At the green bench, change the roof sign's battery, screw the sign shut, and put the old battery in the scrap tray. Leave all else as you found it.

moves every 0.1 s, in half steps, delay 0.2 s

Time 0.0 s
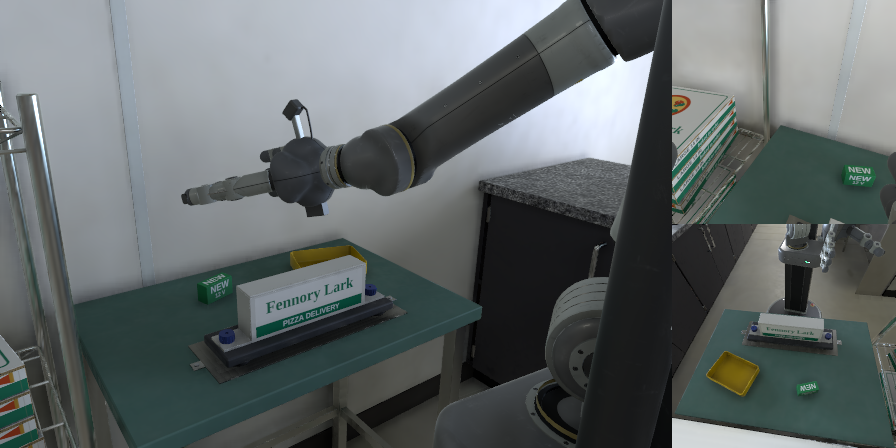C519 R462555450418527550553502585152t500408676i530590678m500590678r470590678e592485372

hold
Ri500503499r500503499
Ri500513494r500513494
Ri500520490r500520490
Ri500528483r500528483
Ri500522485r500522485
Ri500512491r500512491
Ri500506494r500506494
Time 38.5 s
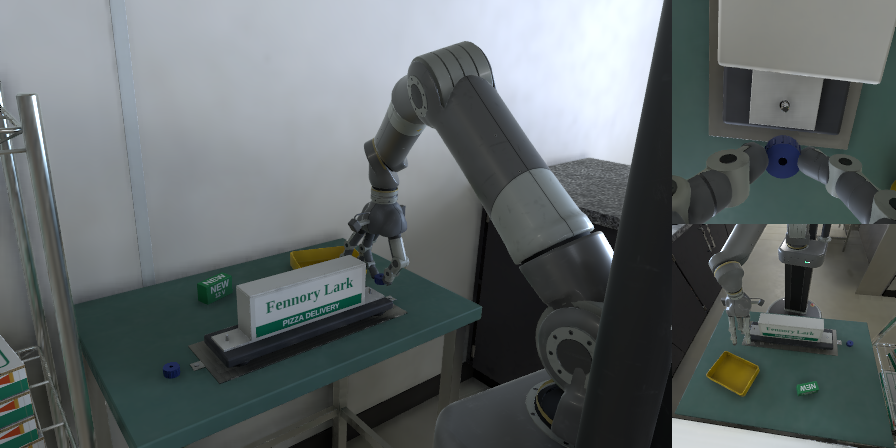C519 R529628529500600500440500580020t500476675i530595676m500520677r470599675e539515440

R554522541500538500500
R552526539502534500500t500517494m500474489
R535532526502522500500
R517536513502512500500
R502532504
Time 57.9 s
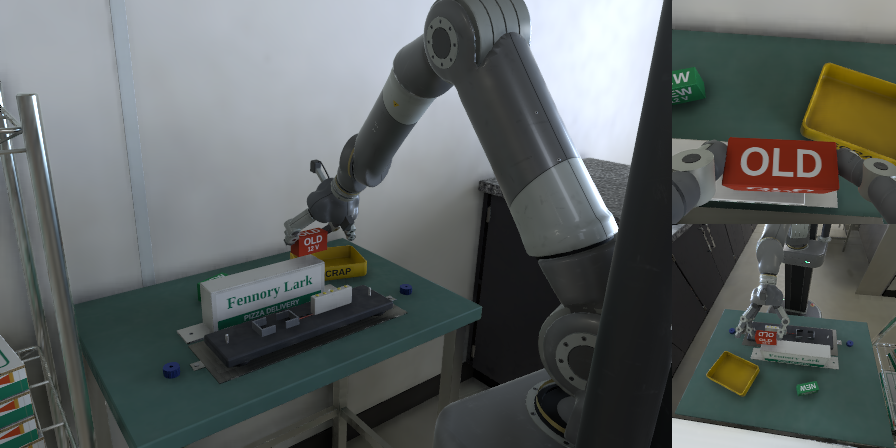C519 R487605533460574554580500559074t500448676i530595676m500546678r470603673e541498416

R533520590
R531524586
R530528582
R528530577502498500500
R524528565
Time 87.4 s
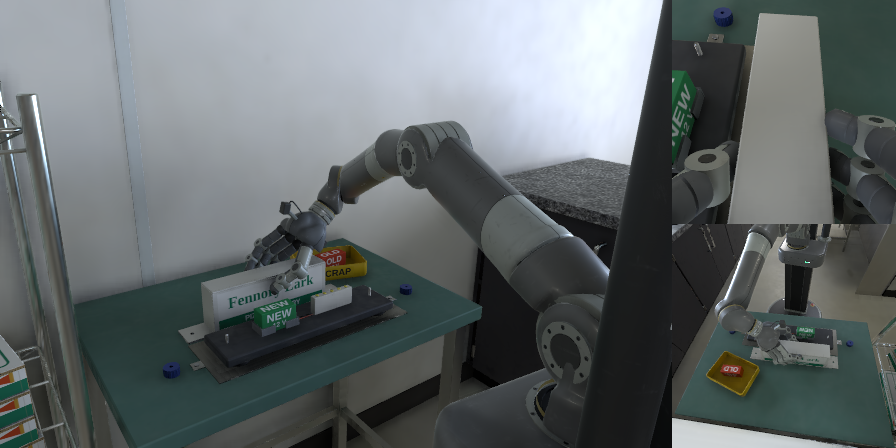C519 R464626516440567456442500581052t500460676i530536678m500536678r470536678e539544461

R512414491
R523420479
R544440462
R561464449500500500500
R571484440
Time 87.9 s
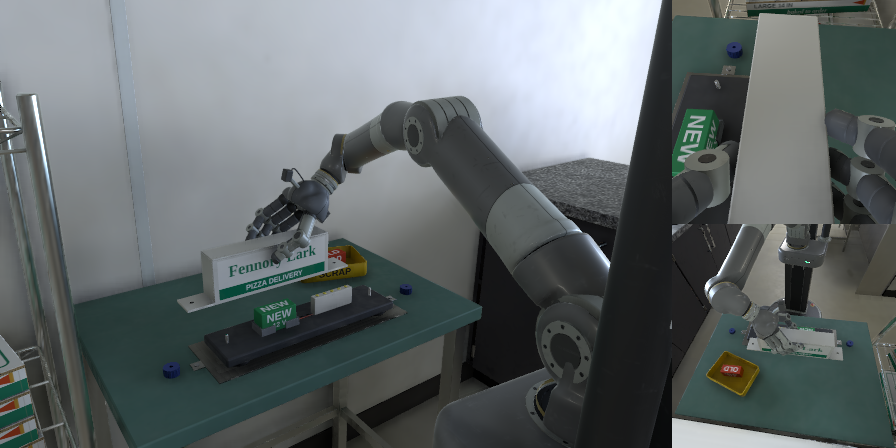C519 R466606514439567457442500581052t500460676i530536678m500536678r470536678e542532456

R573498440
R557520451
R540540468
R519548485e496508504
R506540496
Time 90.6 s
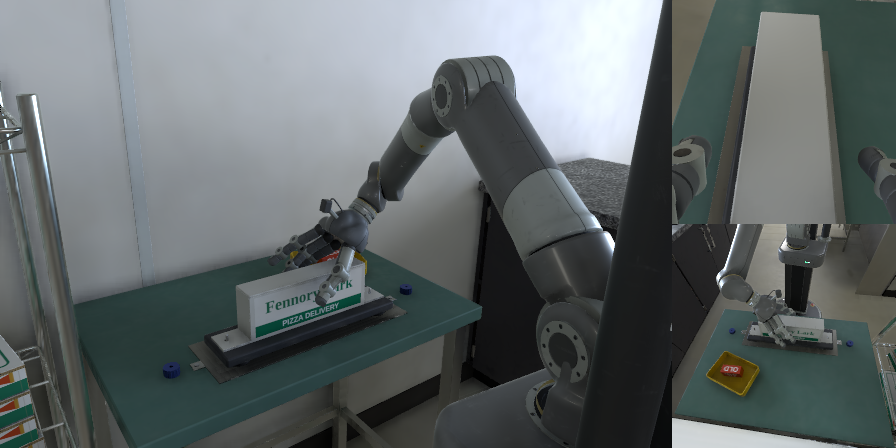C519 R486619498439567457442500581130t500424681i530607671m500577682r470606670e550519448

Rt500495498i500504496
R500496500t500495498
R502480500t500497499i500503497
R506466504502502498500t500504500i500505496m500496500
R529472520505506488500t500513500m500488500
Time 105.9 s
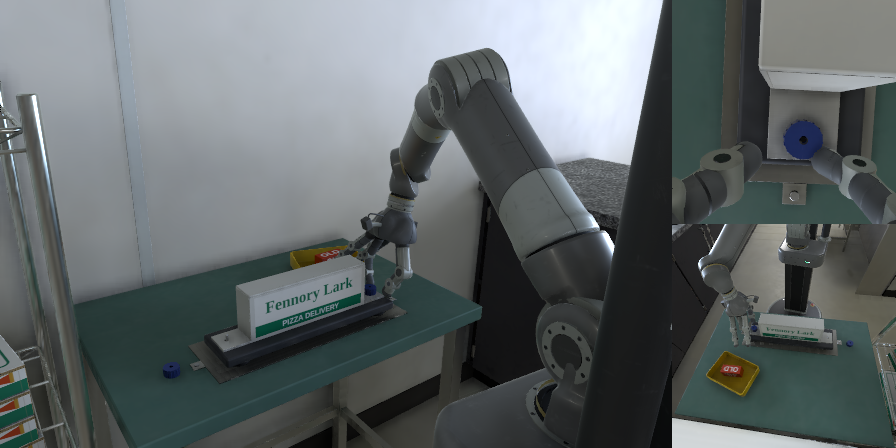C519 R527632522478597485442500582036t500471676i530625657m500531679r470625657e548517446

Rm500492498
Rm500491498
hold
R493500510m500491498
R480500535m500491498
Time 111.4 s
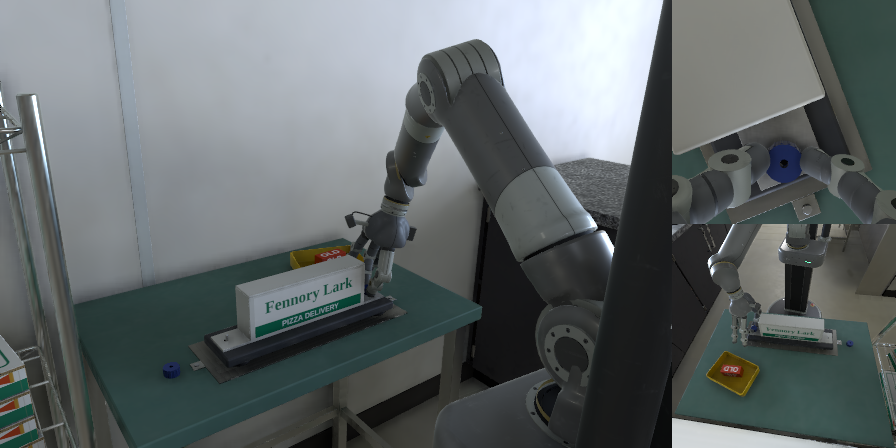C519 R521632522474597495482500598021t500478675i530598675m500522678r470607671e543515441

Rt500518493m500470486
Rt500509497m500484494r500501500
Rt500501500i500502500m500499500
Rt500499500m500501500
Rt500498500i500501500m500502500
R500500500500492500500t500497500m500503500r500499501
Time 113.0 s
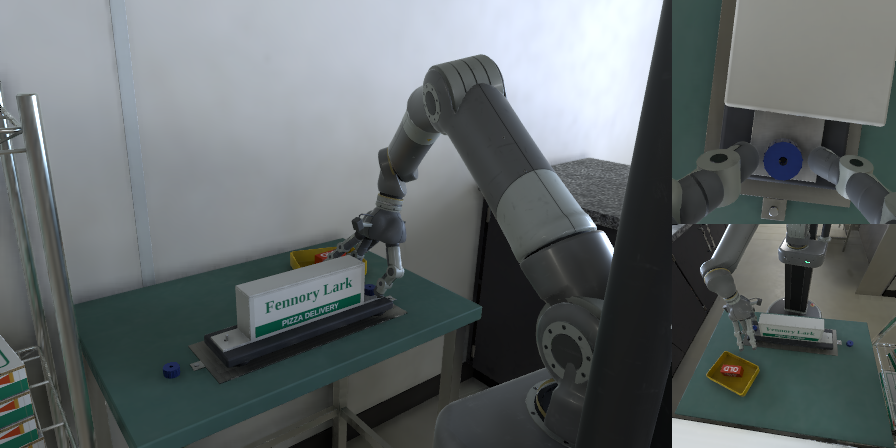C519 R521632523480597483433500575036t500469675i530622659m500528678r470624658e546519448

R500500500500500500500t500506500m500495500
Rt500505498i500500501m500494498r500499500
Rt500514495i500497503m500480492r500495504
R500500500500508500500t500520492i500493506m500470486r500493506
R502498498500524500500t500520492i500493506r500492506
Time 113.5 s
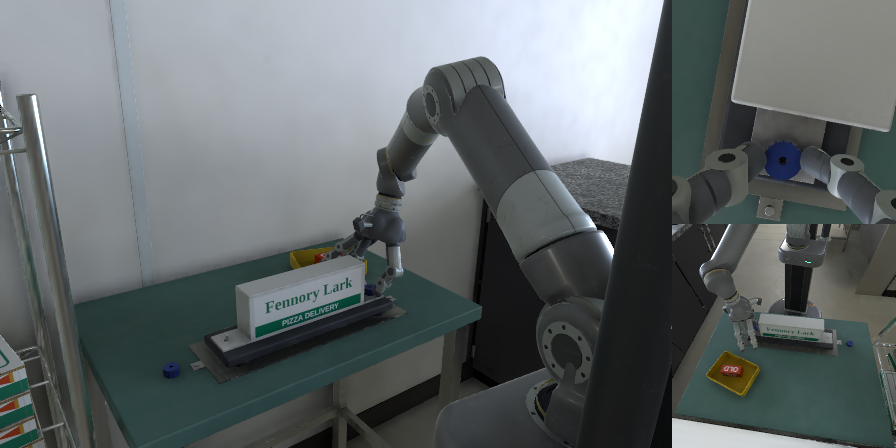C519 R521632523481597482431500573023t500475676i530625657m500521678r470623658e546520448

R502498498500536500500t500521492i500492506m500470486r500492506
R502498498500540500500t500520492i500492506r500492506
R502498498500540500500i500492506m500470487r500492505e487488481
R500498498500540500500t500519493i500492505m500471487r500492505
R500498500500542500500t500518493i500492505r500492505
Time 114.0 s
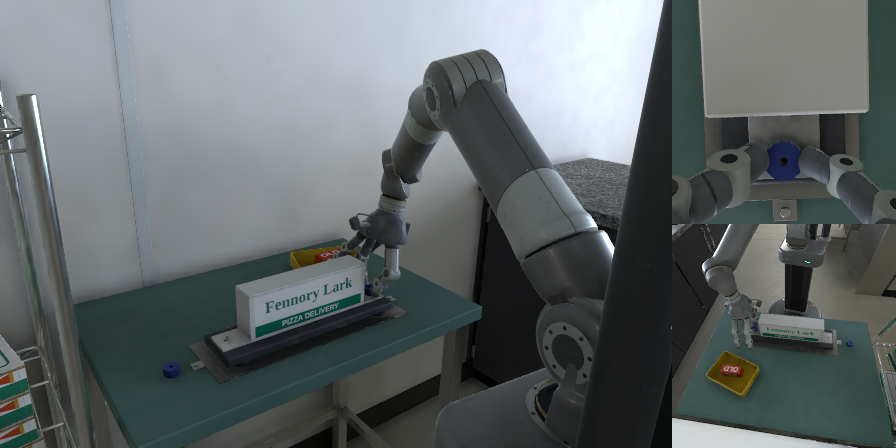C519 R521632523477597488452500588021t500477675i530613666m500521677r470612667e546518446

R500498500500542500500t500517494i500492505m500472488r500492505
R500498498500532500500i500492505m500473488r500492504
R500498500500518500500t500516494i500493504m500473488r500492504
Rm500474488r500494503
Rt500515495m500474489r500496502
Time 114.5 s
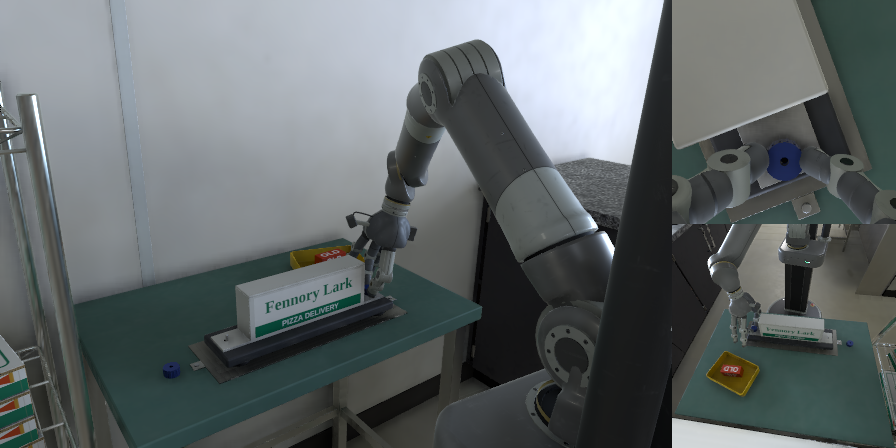C519 R521632522474597495481500598021t500477675i530602674m500521678r470600674e543515441

Ri500498501m500475489
Rt500508497i500499500m500487495r500499500
Rt500501500i500501500m500499500r500501499
Rt500499500m500501500r500502499
Rt500498500m500503500
R500490500t500497500m500503500
R500470500t500493500i500507496m500507500r500508496
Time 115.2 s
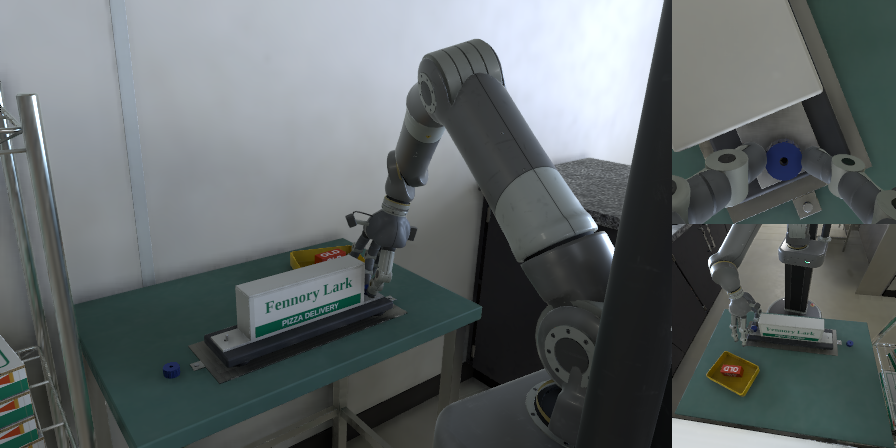C519 R521632523474597496483500599025t500474676i530600675m500523679r470596675e543514441

R500440500t500493500i500512493r500518490
R500414500t500496500i500512492r500520488
R496398498t500498500i500510493r500518488
R492394492498498498500i500513489r500511491
R477400483500496498500i500515488r500507494
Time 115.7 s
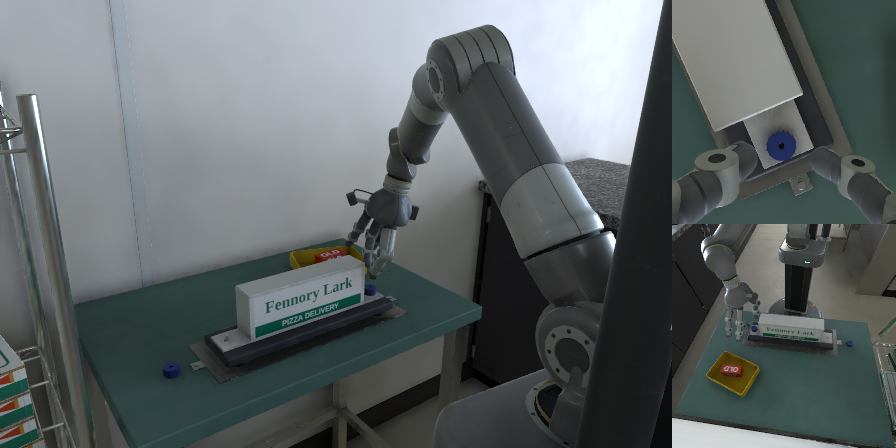C519 R521617523474597496484499599039t500468676i530610669m500530679r470614665e545510437

R456412470500494496500i500513489r500503497
R436430457500492494500r500503497
R419456446502488494500
R411478441502488494500i500504496
R409492439502488494500r500503497e468492462
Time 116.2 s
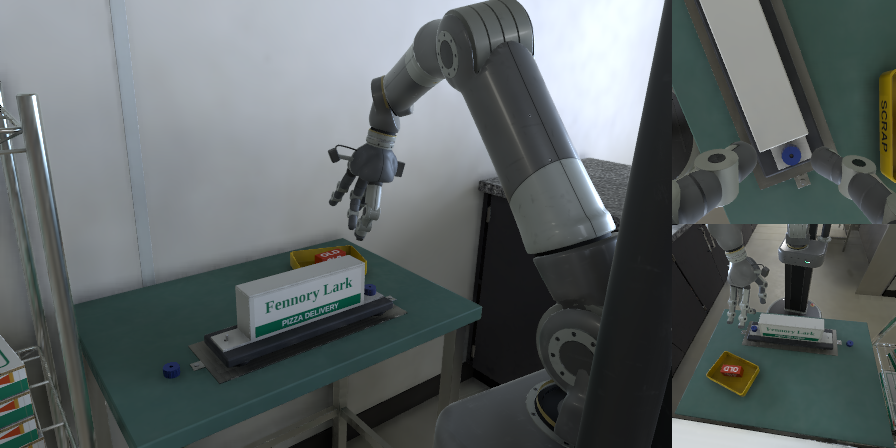C519 R510593515478597496479499598040t500467676i530622660m500531679r470620661e546502426

R409500439502486494500r500503497
R406502437502486494500i500503497r500503497
R409500439502488494500r500503497
R408498437502488494500
R408502437502488494500
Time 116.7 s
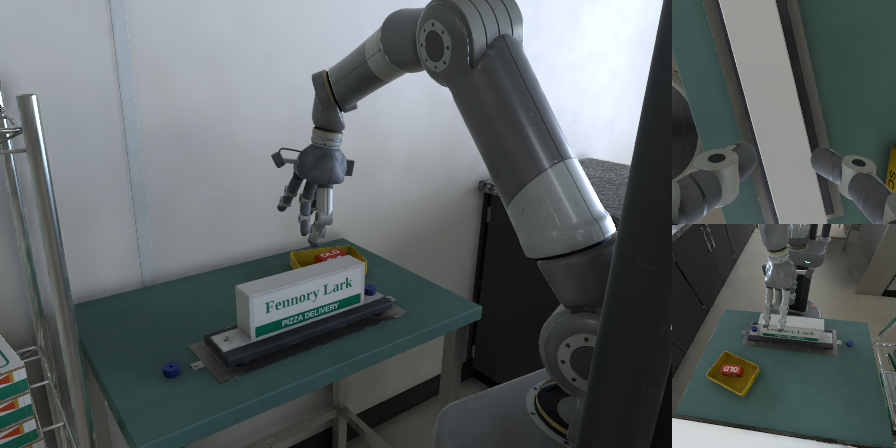C519 R485592498484599496467499594040t500467676i530621660m500531679r470617664e539499415

R409506439504488494500
R411514441504488494500i500503497r500506495
R413526441502488494500
R419538444502488494500
R425548448502490496500i500503497r500505496e449530485
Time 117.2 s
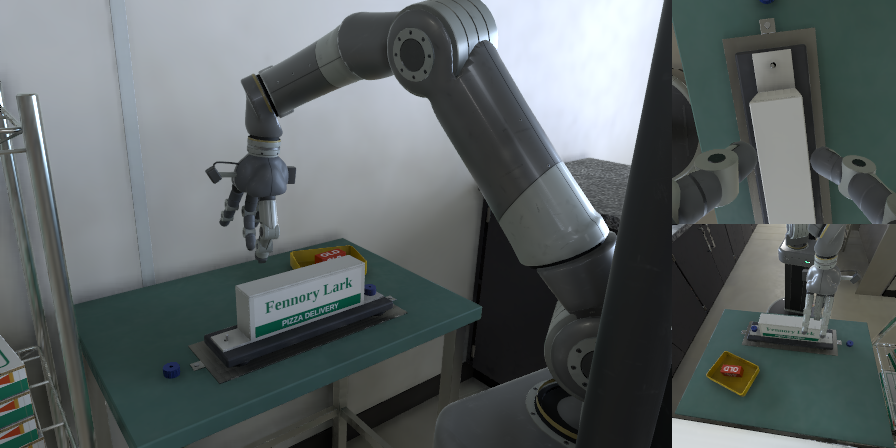C519 R460594481491600497456498590040t500467676i530620661m500531679r470616664e529502409

R431558454502490496500r500505496
R436566457502490496500i500503497r500505496
R442570459502492496500i500503497r500504496
R444572461502494498500i500503497r500503497
R446572463502494498500i500503497
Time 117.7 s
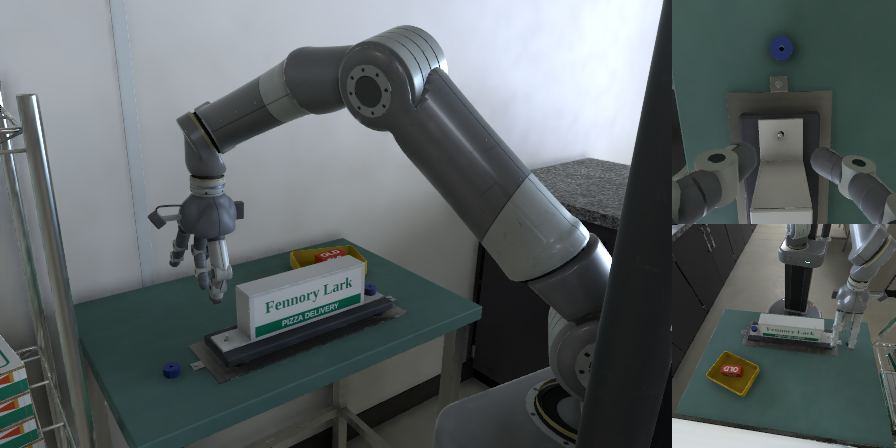C519 R441609467497600498448500585040t500467676i530618662m500531679r470622659e515511406

R446572463502492498500i500503497
R454564466502494498500
R465548476502494500500i500505496
R477530487502496500500i500506495
R492512494
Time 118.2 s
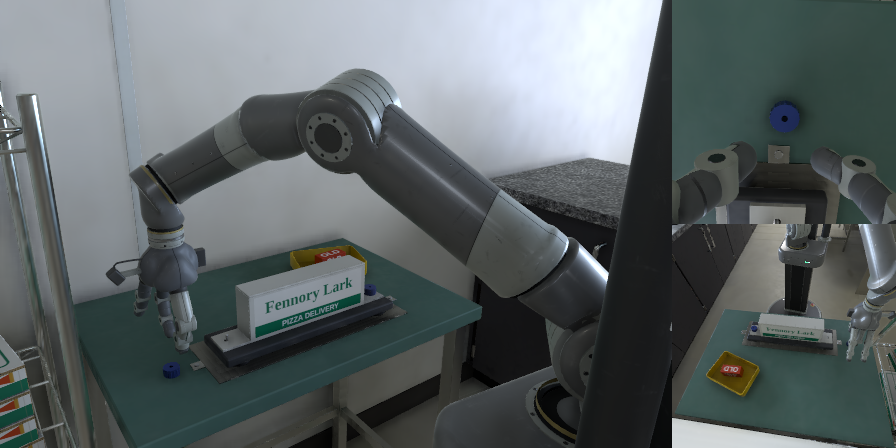C519 R427628457500600500443501582040t500467676i530615665m500531679r470624657e503523404

Ri500505496
Ri500505496
Ri500505496
R500506500i500503497
R500518498
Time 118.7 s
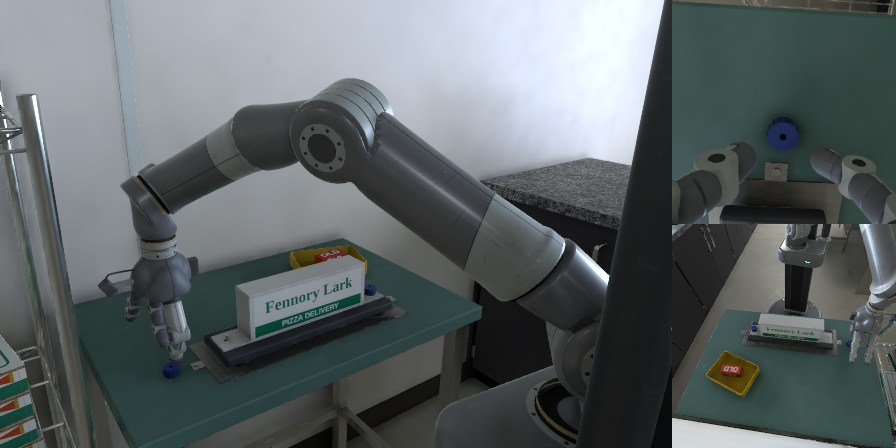C519 R425631456500600500442500581040t500467676i530622660m500531679r470625657e501526404

R502530498i500502498
R502538498
R502536500
R502528500
R502516502t500508500m500494499
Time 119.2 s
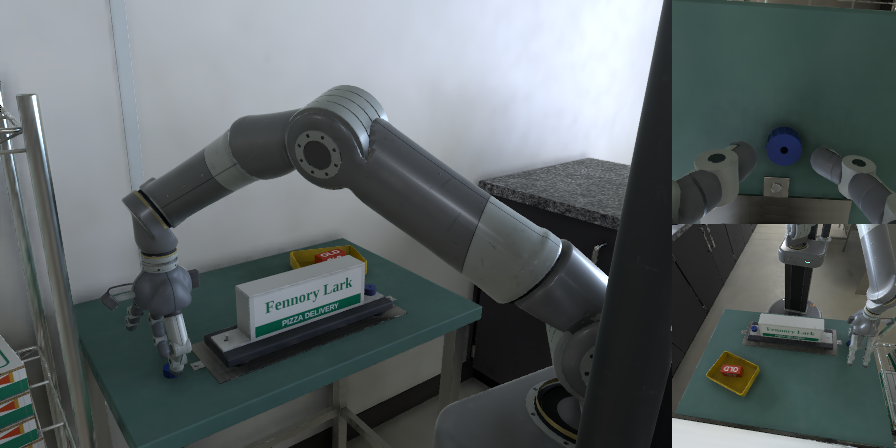C519 R425638456500600500442500581040t500467676i530625657m500531679r470625657e500528404

Rt500510500
R500500500t500505500
Rt500505500m500495500
Rm500496500
Rt500499500m500499500
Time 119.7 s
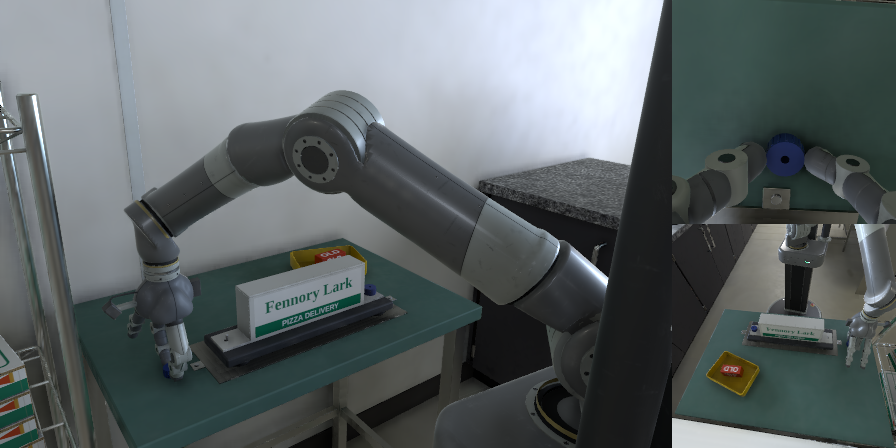C519 R425641456500600500442500581027t500475676i530625657m500525678r470625657e499529405

Rt500510496i500497503m500484494r500497503
Rt500521491i500493506m500469486r500493506
Rt500526488m500463481
R502490500t500524490i500492506m500465483r500492506
R504476502t500524490i500492506r500492506
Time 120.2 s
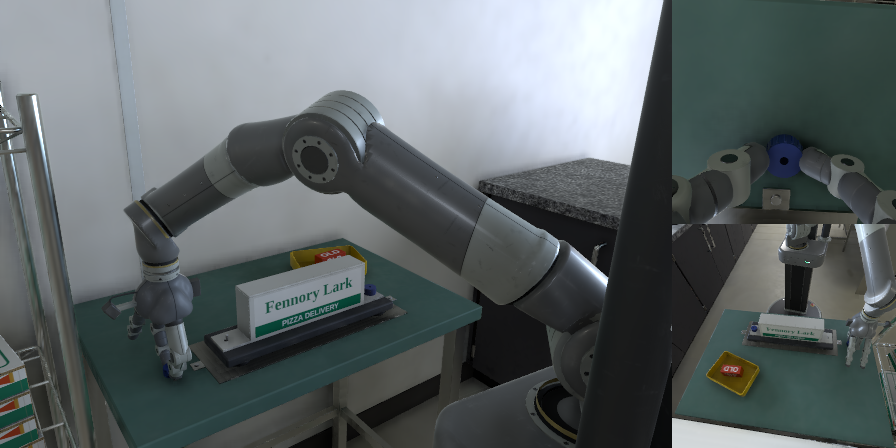C519 R425641456500600500442500581020t500477675i530621661m500521677r470621661e499529405

R515462509i500492506r500492506
R533454522t500523490i500492505r500492505
R550454533t500522491i500492505m500466484r500492505
R560458539i500492505r500492505
R562468541i500492505r500492505
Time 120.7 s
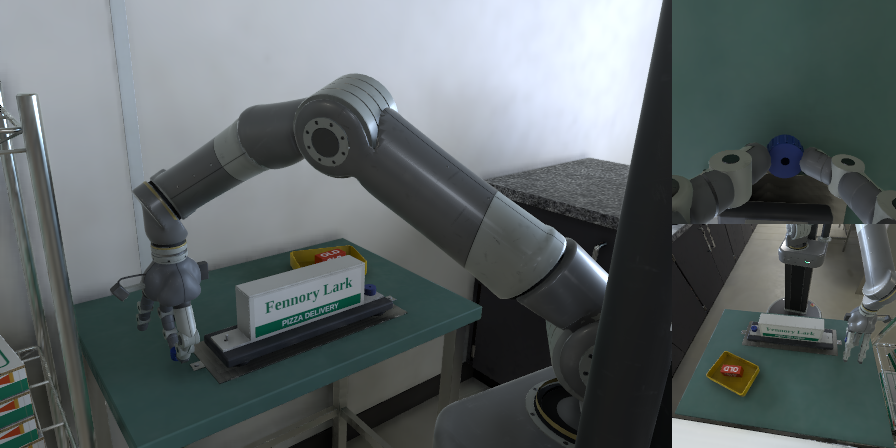C519 R430632459500600500442500581020t500478674i530609669m500521677r470609669e502524405

R562480541i500493504m500467484r500493504
R554490535t500521491i500496502r500496502
R542496528e514488505
R525498517i500498501m500467485r500498501
R510500507
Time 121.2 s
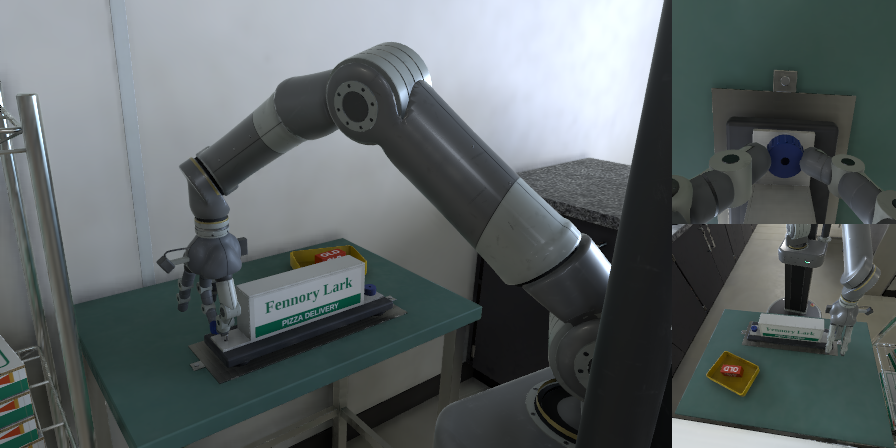C519 R446626470500600500442500581020t500478675i530599675m500521677r470599675e512515408

hold
hold
hold
R502510498
R504520498
R502522498
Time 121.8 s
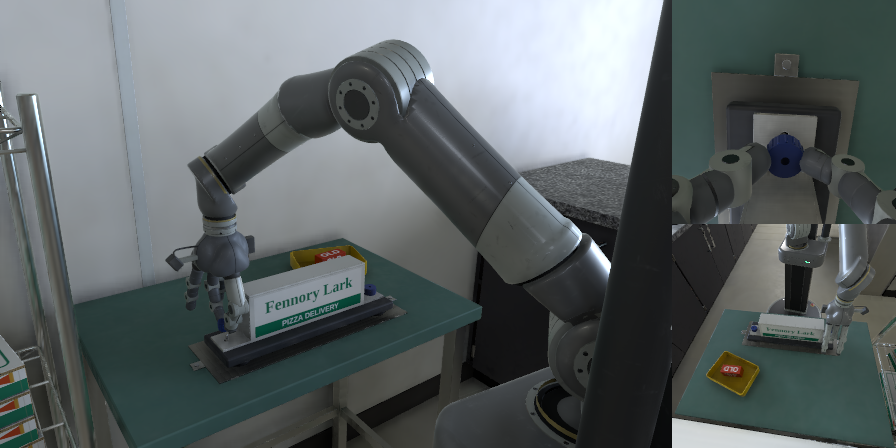C519 R448626471500600500442500581020t500478675i530598676m500521677r470598676e512515409

R500518500
R500516500
R500514500
hold
hold
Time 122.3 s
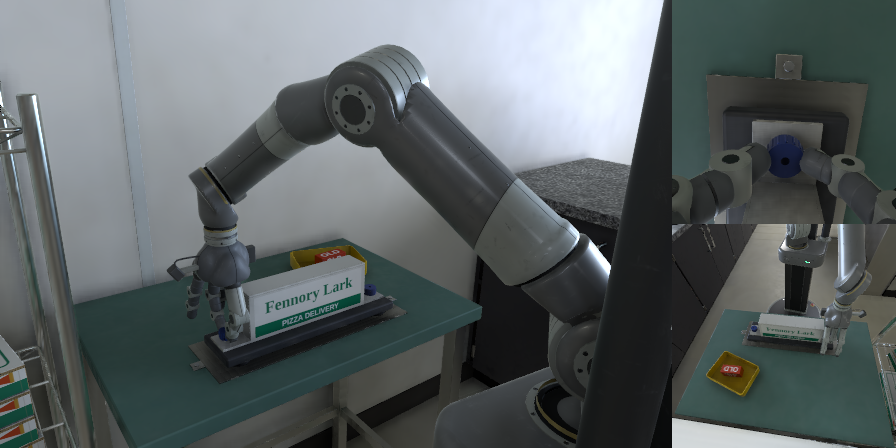C519 R449631471500600500442500581020t500478675i530598676m500521677r470598676e511516410

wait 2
Rt500516494m500475490r500499500
R500502500500502500500t500505498m500491497r500499500
Rt500499500m500501500r500501500
R500502500500500498500t500498500m500502500r500501500
R498502498507500488500t500498500m500502500
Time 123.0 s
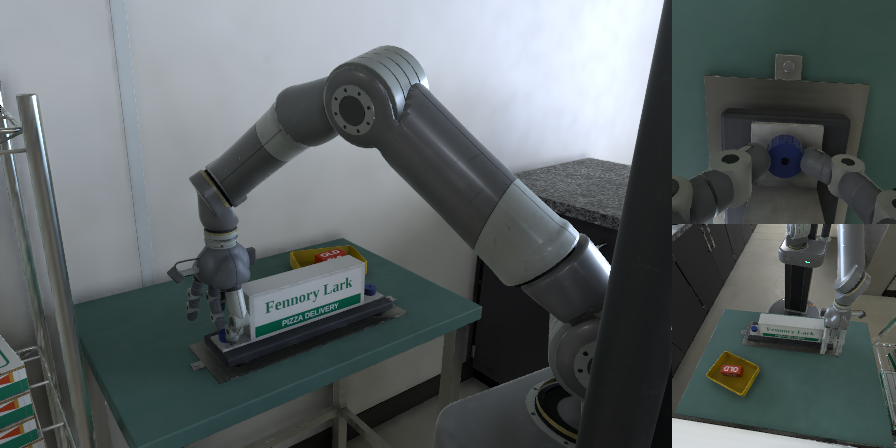C519 R449632471500600500442500582021t500477675i530598676m500522677r470597676e511516409

R496502496515500477500
R494500494519498473500
R494500494519498473500
R489500479513500483500
R484500465
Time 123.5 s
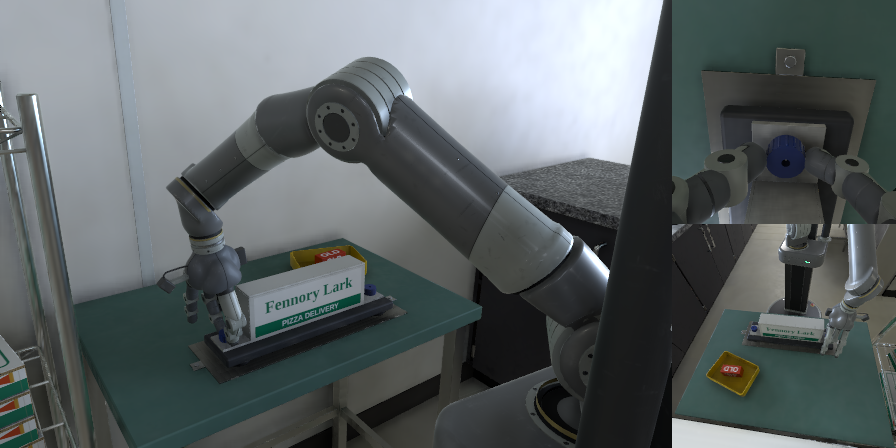C519 R448632470514599509442500581026t500475675i530598676m500525677r470598676e505521404

R497498480
R512500505m500496499
R523500521
R531500520m500495499
R535500510m500493498
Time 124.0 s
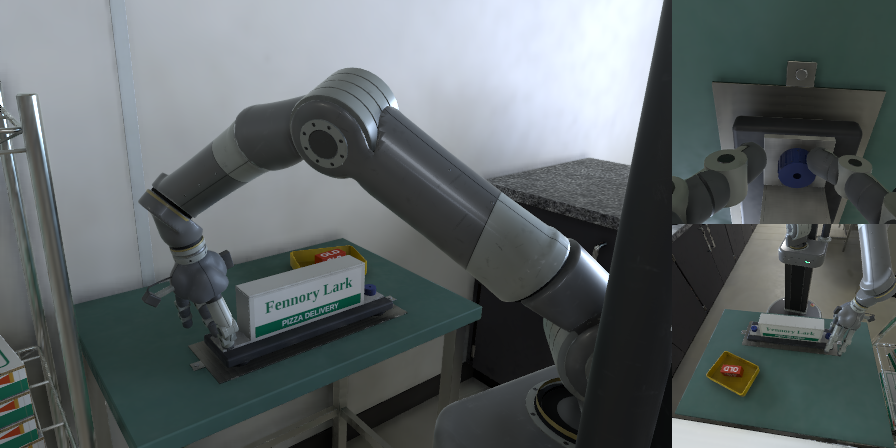C519 R447632467520597515442500581029t500475675i530598676m500528678r470598676e502523399

R528500504m500490498
R505500524m500489497
R484500541m500489497
R475502525t500499500i500505497m500497499r500505497
R477502491t500498500i500515491m500504501r500514492
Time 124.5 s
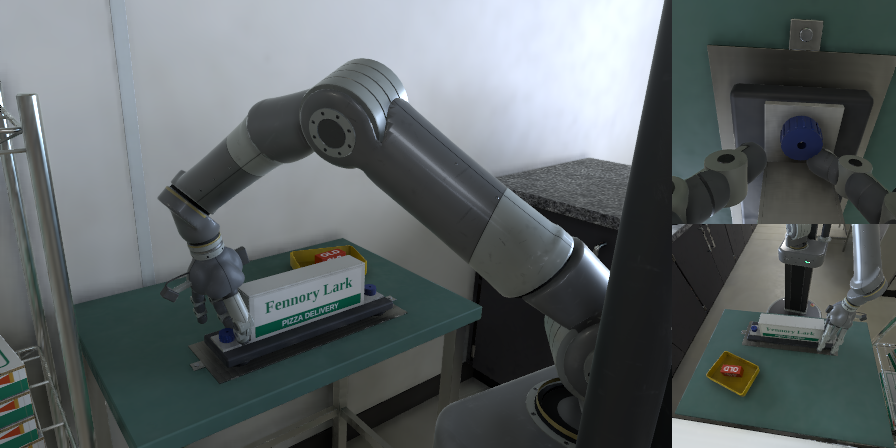C519 R453632472521597515442500581026t500475675i530598676m500524677r470598676e504521402

R475498475t500499500i500515491m500505502r500514491
R465500476i500511493m500504502r500511493
R463500488
R472500494m500501500
R497500480t500505500
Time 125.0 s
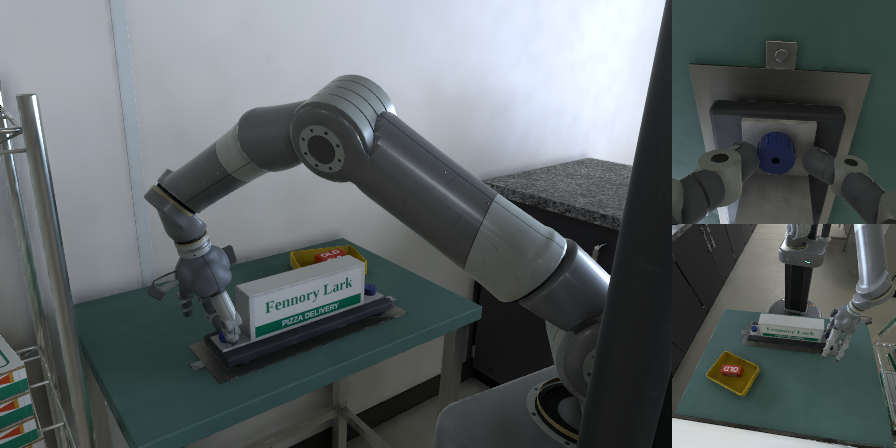C519 R446632471521597515442500581032t500469676i530612667m500524677r470611668e501525403

R524500463
R531498478t500501500i500504497m500501500r500503497
R524498507t500499500i500507494r500507494
R523502523i500507494r500507494e502498502
R529500520i500505496e504496502
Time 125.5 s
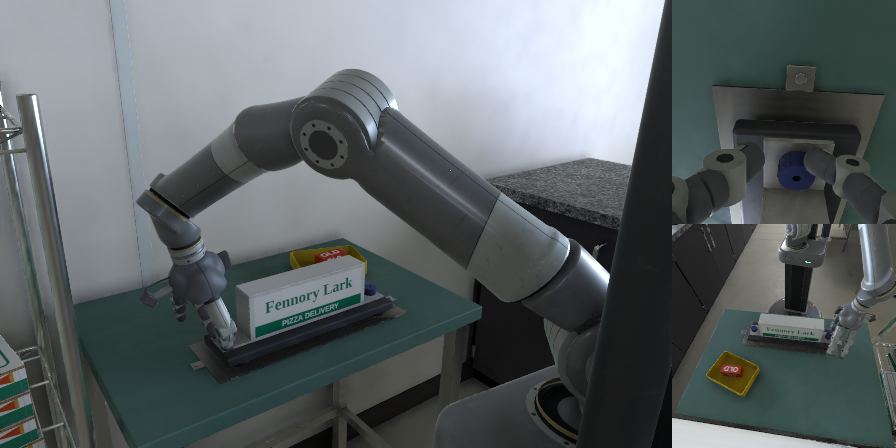C519 R446632466520597515442499581030t500473676i530614665m500526678r470614666e502523399

R532500508t500499500m500495500
R528502506m500494499
R505502526m500493499
R482502541m500493499
R475500525i500501500m500498500r500501499
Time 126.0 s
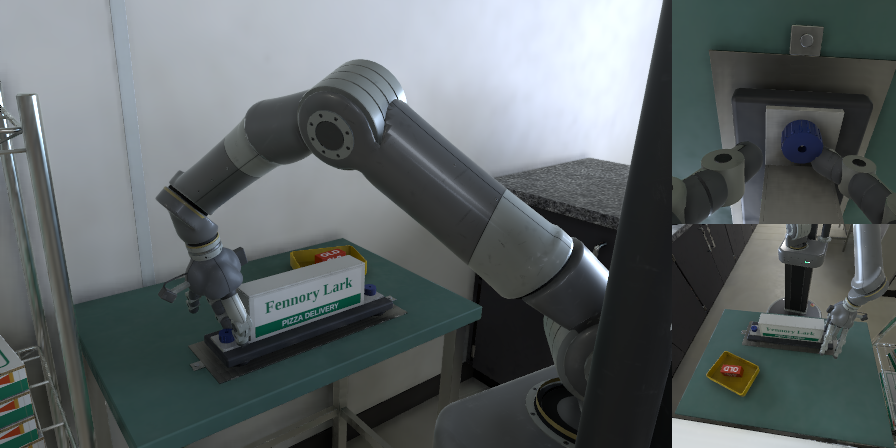C519 R453632470520597515442499581035t500472676i530622659m500530679r470621660e504520400

R479500491i500502499m500501500r500502498
R477498475r500503498
R469498476i500501499m500502500
R463500488
R470500494t500504499i500502498
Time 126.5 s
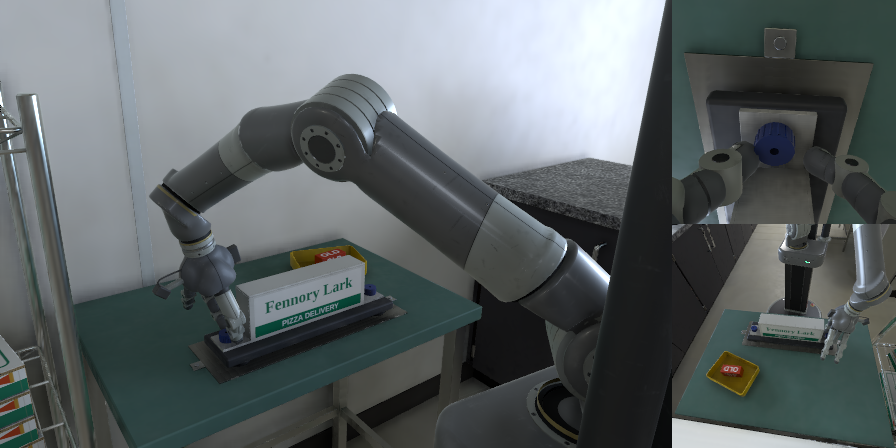C519 R448632473521597515442500582033t500469676i530623658m500525678r470623658e501525403

R497500478500500500500t500505499i500503497
R524500461t500505499
R529498476t500502500
R522498507t500499500i500504496
R523500523
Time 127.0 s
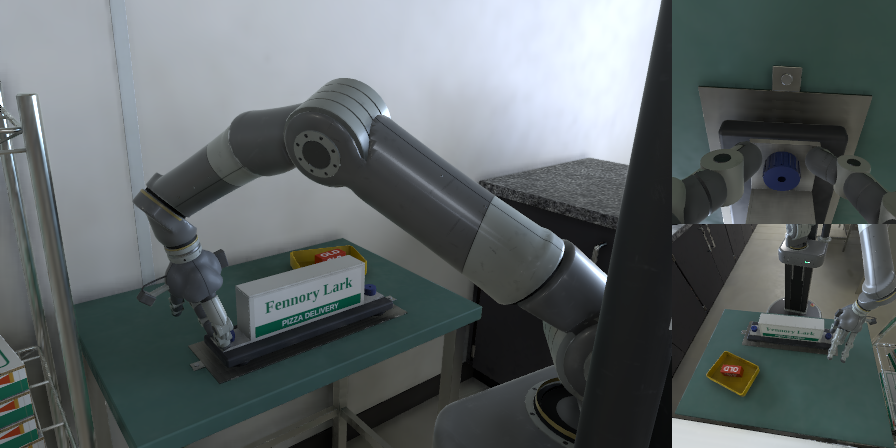C519 R445632467521597515442500582031t500472676i530622660m500526678r470624657e500525399

R531500520
R533500510i500503497m500496499
R526502507m500494499
R505502524m500493499
R484500541i500503497m500493499
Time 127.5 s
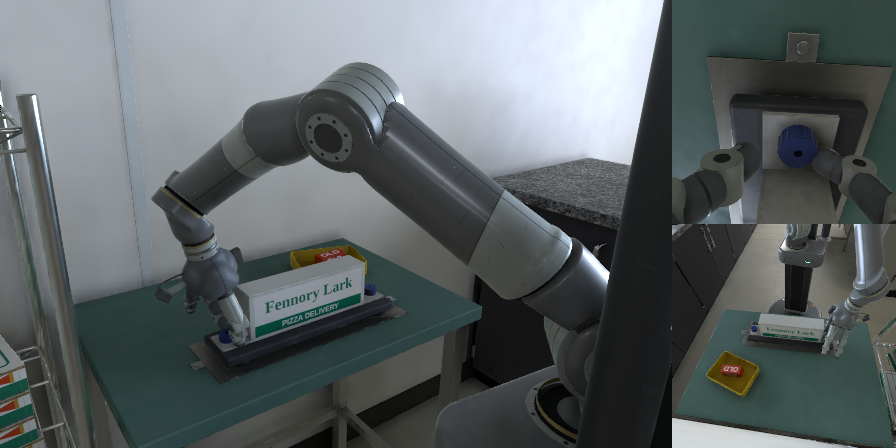C519 R452632470521597515442500581036t500471676i530621660m500531679r470624657e503521400

R475500525m500498500
R478500493m500501500
R477498475i500503497r500500499
R469500476
R465500488t500503500i500503497m500501500r500501499
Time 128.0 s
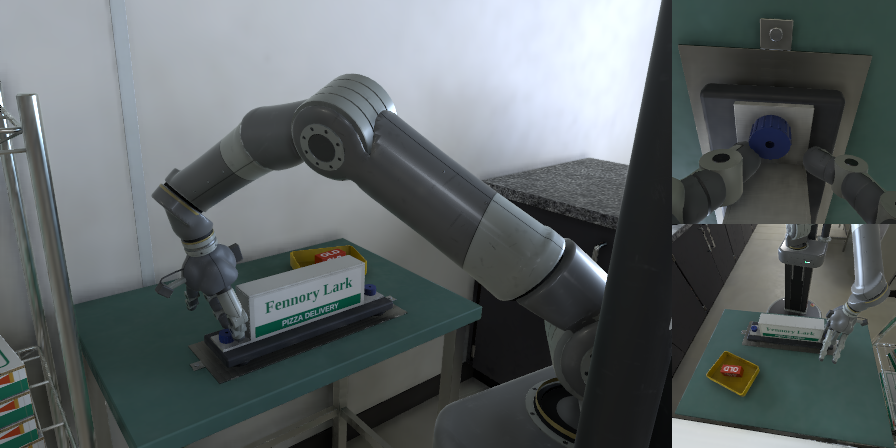C519 R449632474521597515442500582031t500470676i530620661m500525678r470624657e502525404

R472500494i500503497
R497500478t500504499i500503497
R522500461t500504499i500503497
R529498478t500502499
R525498509t500499500i500505496
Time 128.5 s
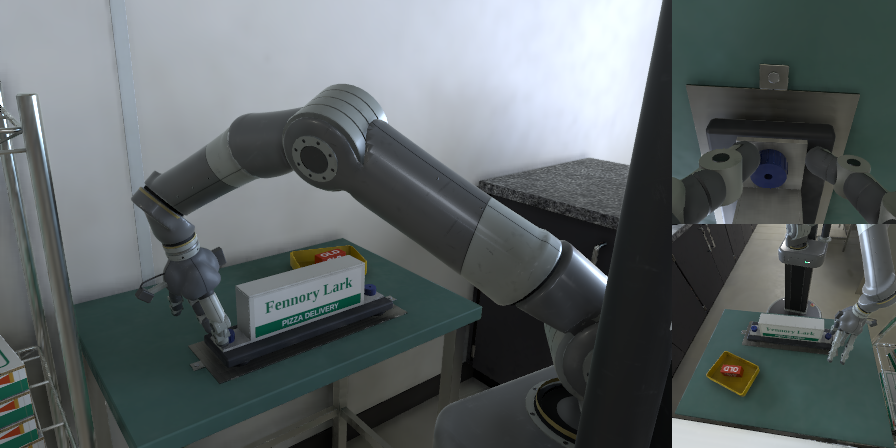C519 R443632469521597515442500582032t500471676i530617664m500526678r470625656e499527402

R523500523t500499500
R529500520
R533500510i500505496m500496499
R528502506i500504496m500494499
R505500524m500493499
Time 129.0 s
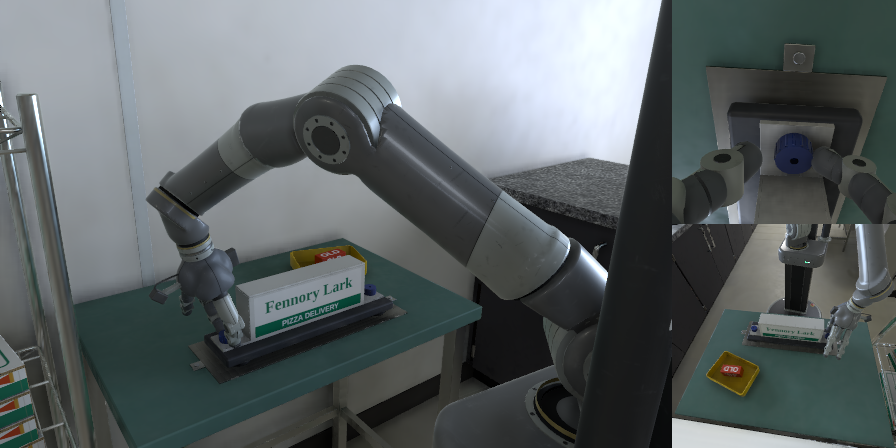C519 R450632469521597515442500581036t500472676i530620661m500531679r470625657e503522401

R484500541i500504496m500493499
R475502525m500498499
R478502493m500501500
R477498475
R469498476e485512483
